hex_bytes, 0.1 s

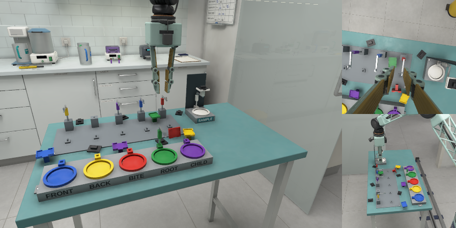R -30 255 839, -1 100 -1, 94 1 34, 30. Base. Camera 411, 1 41 91, 100 -2 0

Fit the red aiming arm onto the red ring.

87F83083E800800800D45800800800
